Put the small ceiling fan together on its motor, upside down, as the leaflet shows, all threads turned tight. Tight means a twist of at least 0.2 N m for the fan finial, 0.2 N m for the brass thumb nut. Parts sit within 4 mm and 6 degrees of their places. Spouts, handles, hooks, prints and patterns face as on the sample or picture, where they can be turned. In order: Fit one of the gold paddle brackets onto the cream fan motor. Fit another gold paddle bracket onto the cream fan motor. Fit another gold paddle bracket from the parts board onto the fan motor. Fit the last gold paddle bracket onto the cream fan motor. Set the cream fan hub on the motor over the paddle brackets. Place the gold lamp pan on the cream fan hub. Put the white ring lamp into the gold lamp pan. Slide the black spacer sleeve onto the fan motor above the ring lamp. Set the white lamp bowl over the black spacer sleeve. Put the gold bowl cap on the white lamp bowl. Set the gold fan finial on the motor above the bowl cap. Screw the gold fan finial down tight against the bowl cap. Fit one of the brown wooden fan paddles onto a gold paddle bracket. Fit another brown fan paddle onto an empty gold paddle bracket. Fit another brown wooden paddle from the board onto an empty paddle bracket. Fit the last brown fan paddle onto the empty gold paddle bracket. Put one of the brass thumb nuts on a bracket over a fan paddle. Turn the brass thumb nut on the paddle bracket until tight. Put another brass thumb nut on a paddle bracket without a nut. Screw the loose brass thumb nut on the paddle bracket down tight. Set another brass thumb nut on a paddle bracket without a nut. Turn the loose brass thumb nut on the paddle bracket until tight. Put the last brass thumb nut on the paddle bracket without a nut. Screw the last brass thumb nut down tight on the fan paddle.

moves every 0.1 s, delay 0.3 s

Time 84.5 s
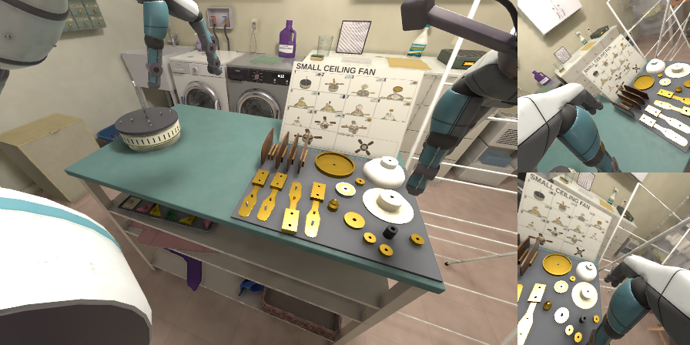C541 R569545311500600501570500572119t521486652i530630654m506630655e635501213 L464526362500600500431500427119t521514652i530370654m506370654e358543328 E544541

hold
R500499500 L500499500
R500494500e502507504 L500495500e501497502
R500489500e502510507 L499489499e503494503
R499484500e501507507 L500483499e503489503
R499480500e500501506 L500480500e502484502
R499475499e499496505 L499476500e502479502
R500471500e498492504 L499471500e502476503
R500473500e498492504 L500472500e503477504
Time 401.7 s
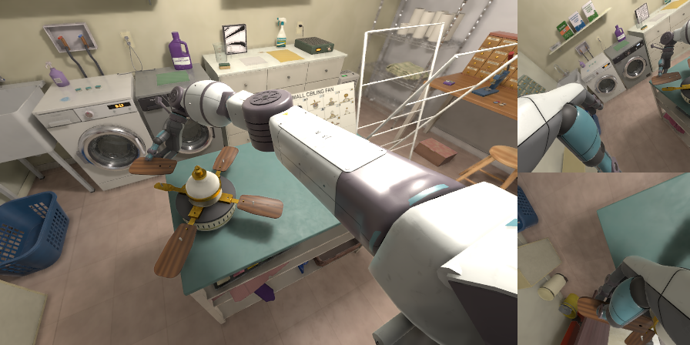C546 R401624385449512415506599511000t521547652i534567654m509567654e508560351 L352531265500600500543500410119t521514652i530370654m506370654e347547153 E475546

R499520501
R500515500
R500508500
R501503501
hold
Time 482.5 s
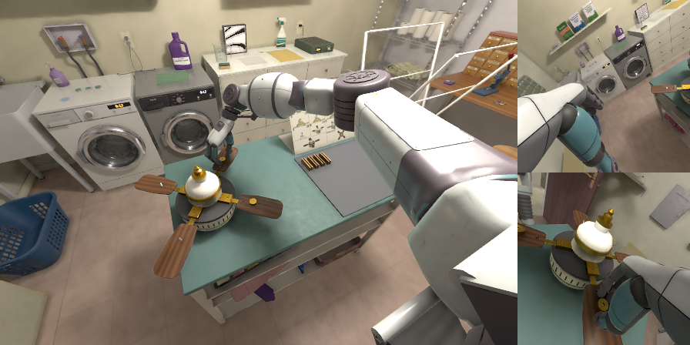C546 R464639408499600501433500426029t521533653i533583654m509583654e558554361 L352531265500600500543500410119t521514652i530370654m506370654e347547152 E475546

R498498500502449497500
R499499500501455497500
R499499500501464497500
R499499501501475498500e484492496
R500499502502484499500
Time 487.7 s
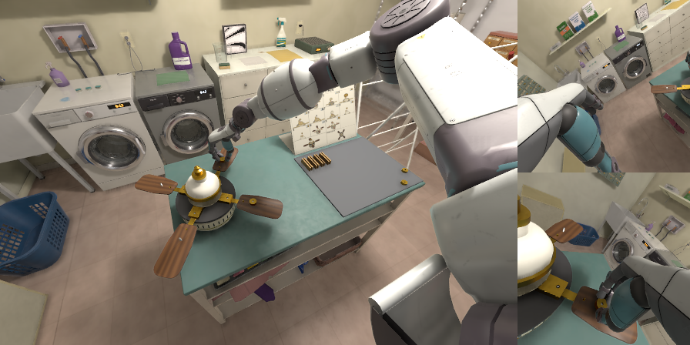C546 R464640408500600501406499534014t521541652i534577654m509573654e573522359 L352531265500600500543500410119t521514652i530370654m506370654e347547152 E475546

R500501498500489500500t501500500i500501500
R500500499500482500500t501498500i500504500m500503500
R500500500500475500500t501495500i500505500m500508500
R500501501500468500500t501494500i500503500m500509499e497541501
R500500501500463500500t501497500m500506500
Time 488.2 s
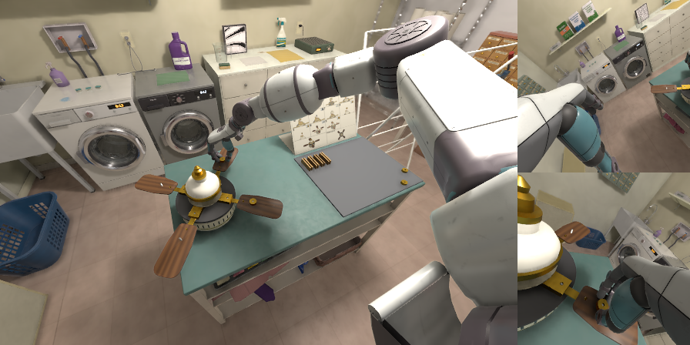C546 R463640408500600501403500522019t521538653i534579654m509576654e578531359 L352531265500600500543500410119t521514652i530370654m506370654e347547153 E475546

R499500501499460500500t500499500m500501500e472529503
R499501501499455500500
R498500501500449500500e443517505
R498502500500447499500
R498500501500446498500e426506501
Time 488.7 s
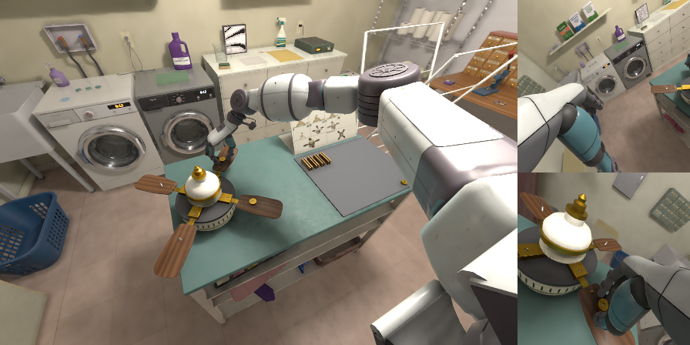C546 R464640408500600501407500463030t522533653i534583654m509584654e575549360 L352531265500600500543500410119t521514652i530370654m506370654e346547153 E475546

R498500500500446498500
R498499501501446498500e425498493
R498499500501447497500e431494490
R499498501501449497500
R499500500501456497500e459494491
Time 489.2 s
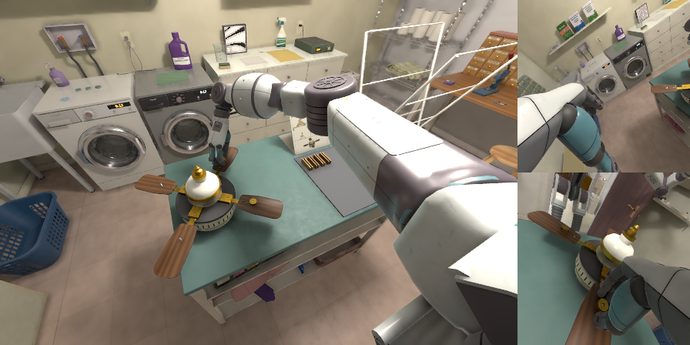C546 R463640408497600500474499403030t521533653i534583654m509583654e545556361 L353531265500600500543500410119t521514652i530370654m506370654e347547152 E475546

R500499501501464498500
R500498501502475498500
R501500501502484498500
hold
hold
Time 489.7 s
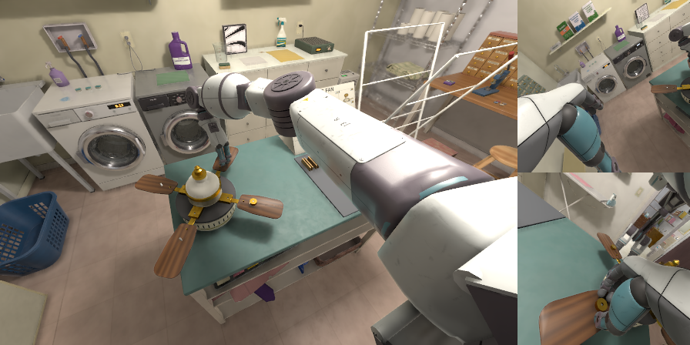C546 R463640408498600499544500410030t521533653i534583654m509583654e522553357 L353531265500600500543500410119t521514652i530370654m506370654e347547153 E475546

R499500500500500500500
hold
R500500500t500499500m500501500
Rt500503500i500497500m500497500
R500500500500501499500t500504500i500496500m500496500
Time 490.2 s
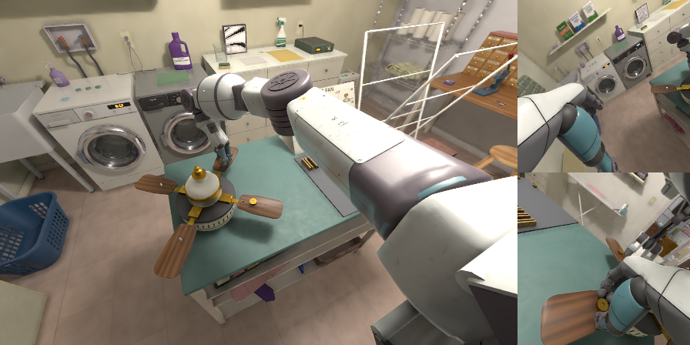C546 R463640408499600500557500418030t521533653i534583654m509583654e520552357 L353531265500600500543500410119t521514652i530370654m506370654e347547152 E475546

R500500500500502499500i500496500
R500500500500503500500t500503500i500496500m500496500
R500500501500505500500t500503500i500496500m500496500
R500500501500509500500i500501500m500496500
R500500500500517500500t500503501i500501500m500496501e505502501
R501500501500526501500t500499500i500499499m500501500
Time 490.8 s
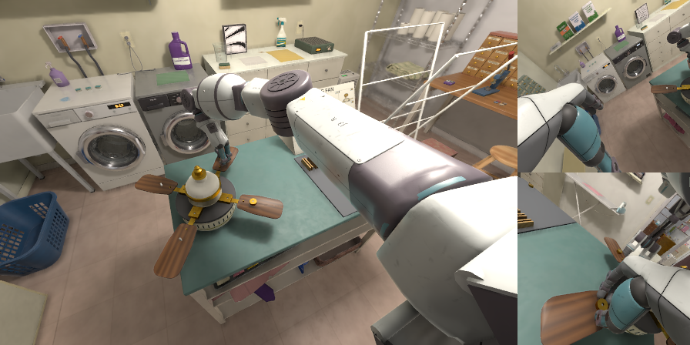C546 R463639408500600500554500416021t522537653i534579655m509578654e519553356 L353531265500600500543500410119t521514652i530370654m506370654e347547153 E475546

R501500501500537501500t501509498i499493499m500496498
R502502501500546500500t502518494i499489497m499492495e539503509
R502500501500551500500t503525491i498487496m499489495
R502500500500552501500e563497509
R502500500500553502500t505523492i497487496
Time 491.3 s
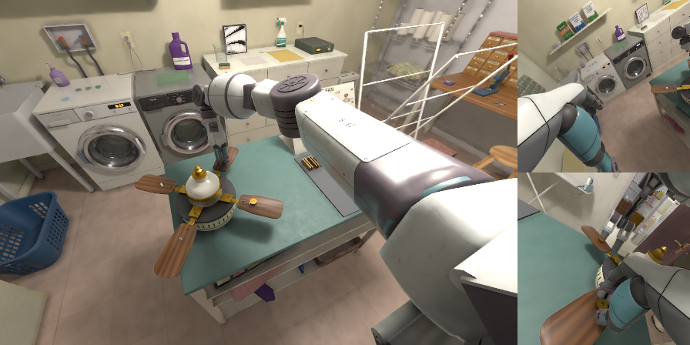C546 R463640408500600500514500401017t521539653i534577654m509575654e525555358 L352531265500600500543500410119t521514652i530370654m506370654e347547153 E475546

R502499499500553502500m500492497e573492503
R502500499500553502500
R501500499500553502500t506523492e566484497
R501500499500550502500
R501500498500545502500e543474495
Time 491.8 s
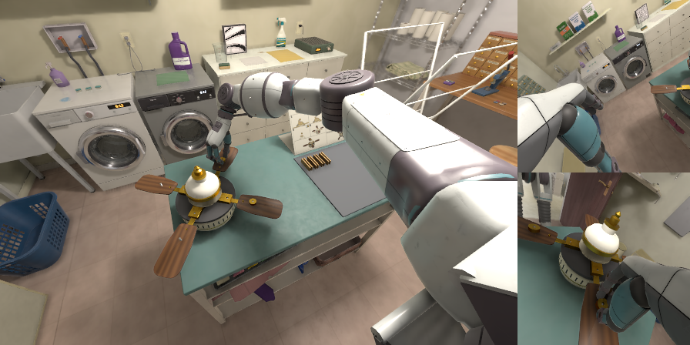C546 R463640409502600501430502429014t519541652i534576654m508573653e553553361 L352531265500600500543500410119t521514652i530370654m506370654e346547153 E475546

R500500498501541502500
R500500498501536502500
R499500498501531501500e500456499
R500500498500525501500
R499500499500518500500e488466499
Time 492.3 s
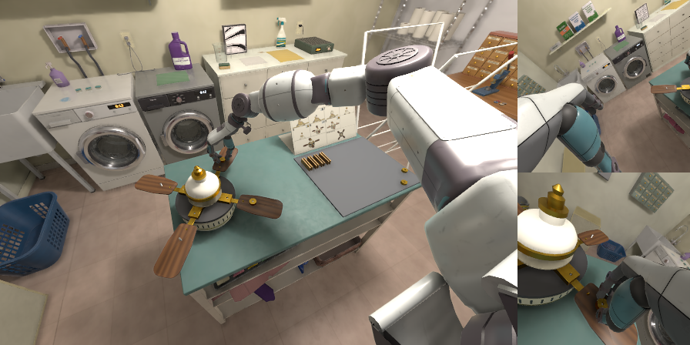C546 R463640408501600501400501501014t520540652i534576654m508572653e577542360 L352531265500600500543500410119t521514652i530370654m506370654e346547153 E475546

R499500499501511500500e492481499
R499500499501505500500
hold
hold
Rt507524492m500493498
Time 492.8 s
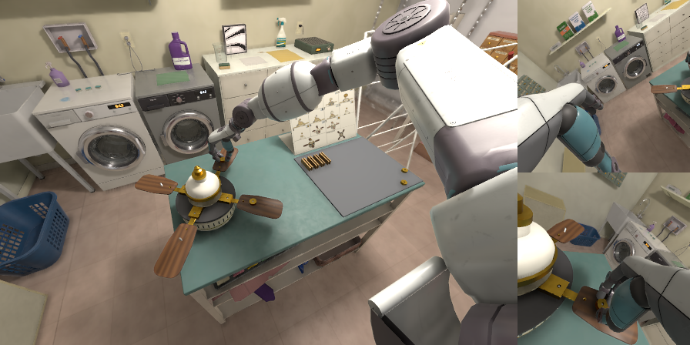C546 R464640408500600501406499534014t520540652i534576654m508573653e575525359 L352531265500600500543500410119t521514652i530370654m506370654e347547153 E475546

Rt505518494i498490496m500495498
Rt502506498i499496499m500498499
R498500498500499500500t499500500i500501500m500500499e503506500
R498500498500497500500t500499500m500501500e507511500
R499500498500496500500i500501500e509516500
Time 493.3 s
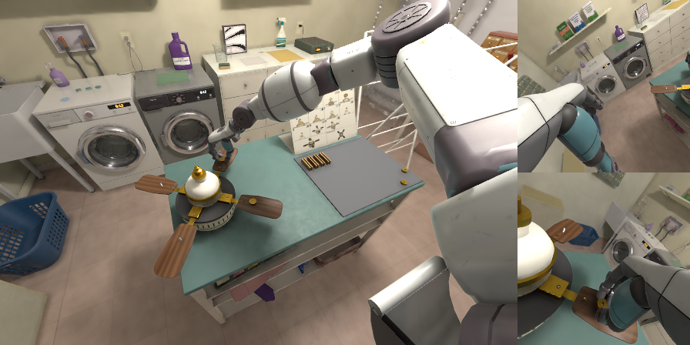C546 R463640408499600501406499535014t520540652i534576654m508573653e575525359 L352531265500600500543500410119t521514652i530370654m506370654e347547153 E475546

R499500499500493500500t501500500i500501500m500502500
R499500499500489500500t501499500i500504500m500504500
R500501499500482500500t501496500i500505500m500508500
R500500500500475500500t502496500m501509501
R500500501500469500500t502496500e496536501
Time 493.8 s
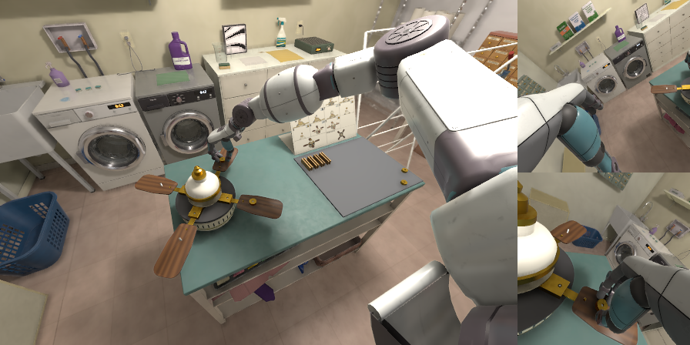C546 R463640408500600501404499528019t520537653i534578655m508575653e578531359 L352531265500600500543500410119t521514652i530370654m506370654e347547153 E475546

R500500501500464500500t501499500m501502501
R499500501500461500500
R499500501500455499500e458522505
R499500501500450499500
R498500500499447499500e432510504
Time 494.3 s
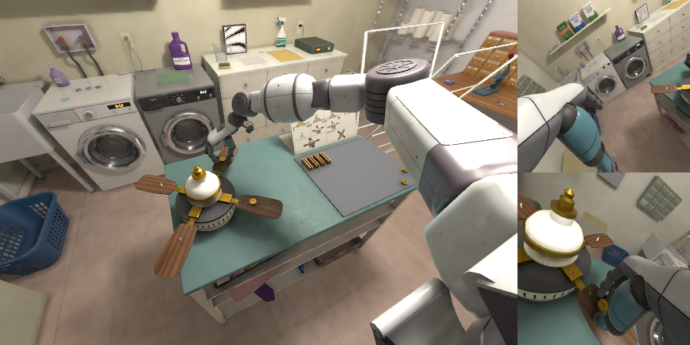C546 R463639408499600501402500478030t521532653i534583655m509584654e578547359 L352531265500600500543500410119t521514652i530370654m506370654e347547152 E475546

R498502500499446498500
R498500501500446498500e423502497
R498500500501446498500e425497493
R499499500501447498500
R499498500501449497500e442493489
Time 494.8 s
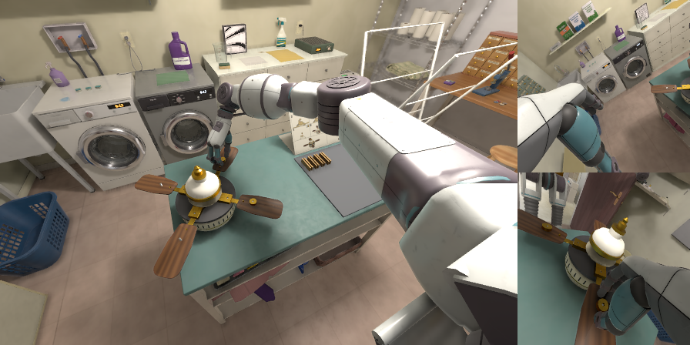C546 R463640408498600500455499411030t522533653i534583655m509583654e552556361 L352531265500600500543500410119t521514652i530370654m506370654e347547152 E475546

R499499500501455497500
R499499501502462497500
R500499501502473498500
R501499501501483498500
R501499501501492499500
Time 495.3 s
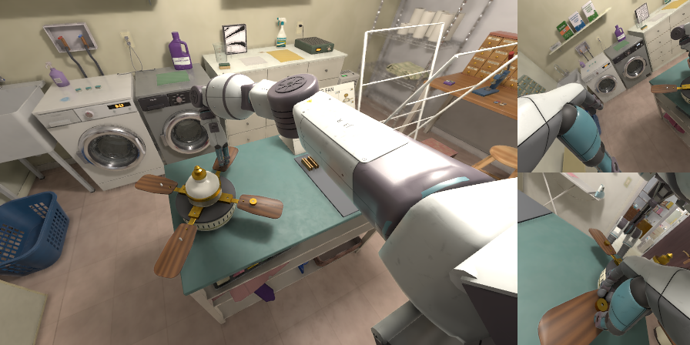C546 R463640408498600498538499408030t521533653i534583655m509583654e523555357 L353531265500600500543500410119t521514652i530370654m506370654e347547153 E475546

hold
hold
hold
R500500501500501499500t500501500i500498500m500498500
Rt500505500i500495500m500495500
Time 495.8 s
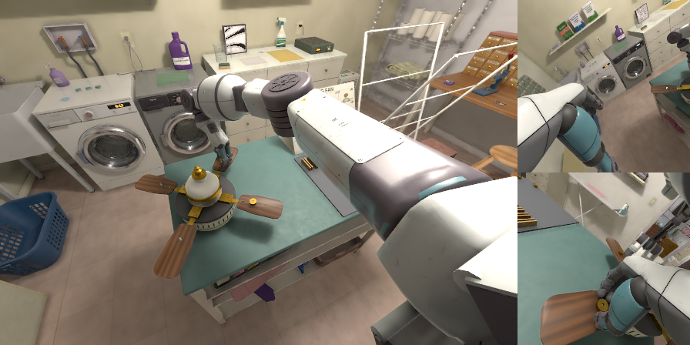C546 R463640408499600499557500418030t521533653i534583655m509583654e520553357 L352531265500600500543500410119t521514652i530370654m506370654e347547153 E475546

R500500501500502499500
R500500500501504500500i500495500m500495500
R500500500501507500500t500503500i500495500m500495500
R501500501500512500500t500503500i500499500m499500500e503500501
R500500501500522500500t500499500i500499499m500499499
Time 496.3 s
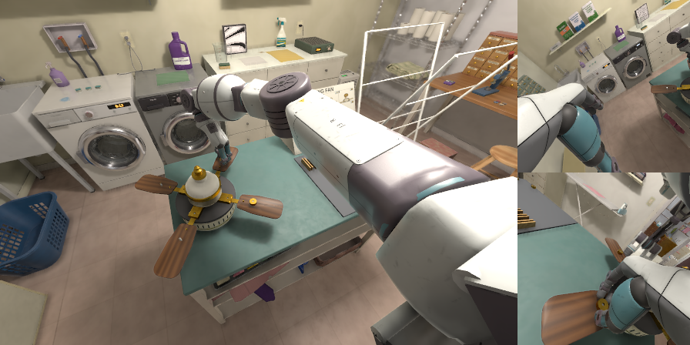C546 R463640408500600499556499417022t522536653i534579655m509579654e519554356 L352531265500600500543500410119t521514652i530370654m506370654e347547153 E475546

R500500501500532501500t501508498i499495499m499495498
R501501501500542501500t502517495i498490497m499490496e532504507
R502501501500549501500t502524492i498486496m499488495
R502500501500553501500e559499510
R502501501500554502500i497485495m500489496
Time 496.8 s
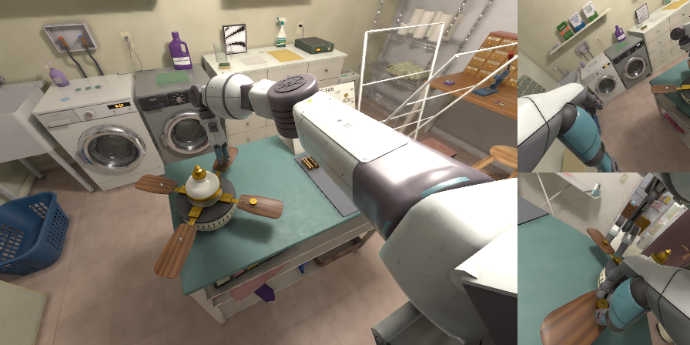C546 R463640408501600501522500402016t522540653i534577655m509576654e523555357 L353531265500600500543500410119t521514652i530370654m506370654e347547152 E475546

R501500500500554502500e574495505
R501500500500554502500i497486495
R501500500500554502500e570487498
R502501500500553502500
R501501500501548502500e549477495
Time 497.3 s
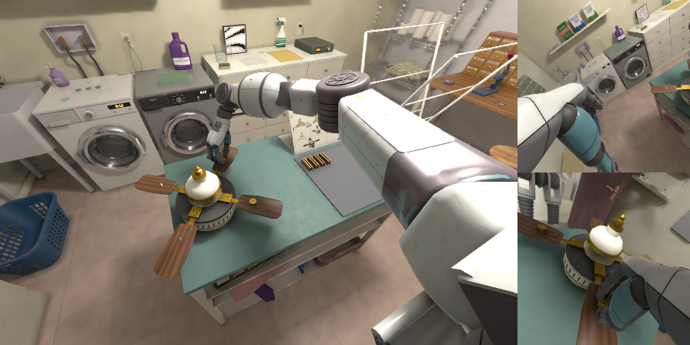C546 R463640408502600501436502424013t521541652i534575655m509574654e551554361 L352531265500600500543500410119t521514652i530370654m506370654e347547153 E475546

R501500500501542502500
R501501500501537502500e519465497
R500501500501531501500
R500501500501526501500
R500501500501523501500
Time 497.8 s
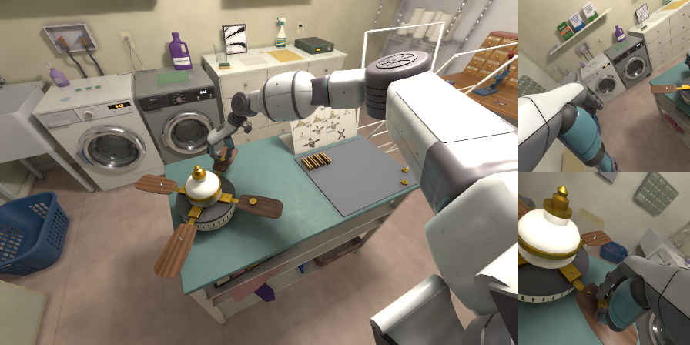C546 R464640408501600500400501497013t521541652i535575654m509574654e577544360 L352531265500600500543500410119t521514652i530370654m506370654e347547153 E475546

R501501500500519500500
R500501500500514500500e483470499
R500501500500508500500t503520493i497488496m499491496
Rt503517495i497490497m500493497
Rt503519494i497489496m500492496
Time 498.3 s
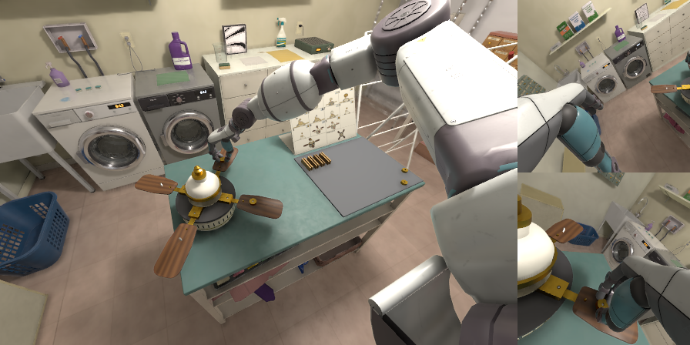C546 R463640408500600501407500537013t521541652i535575654m509574654e574524359 L352531265500600500543500410119t521514652i530370654m506370654e347547153 E475546

Rt503516495i498490497m500493497
Rt503519494i498488496m499492496
Rt501510497i499494498m500496498e502503500
Rt499500500i499500500m501500500e505506500
R499500500500499500500t500499500i500501500m501501500
R499501500500497500500m500501500e508515501
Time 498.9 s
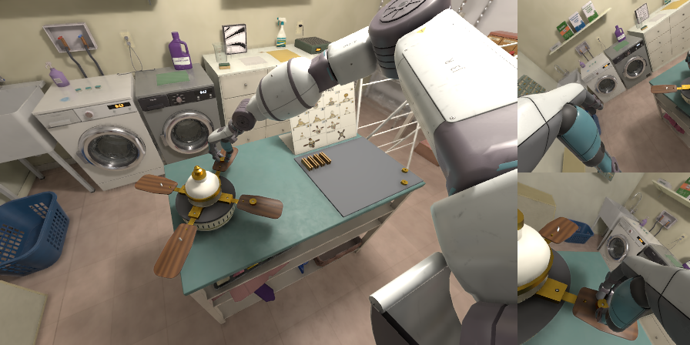C546 R463640407500600501409499541014t521541652i534575655m509574654e572520359 L352531265500600500543500410119t521514652i530370654m506370654e347547153 E475546

R499500500500495500500t500499500i500501500e514522500
R500501500500492500500i500501500m500501500e518531500
R500500500500486500500t500496500i499506500m500506500e519539499
R500501500500479500500t500494500m500508500
R500499501500474501500m500508500
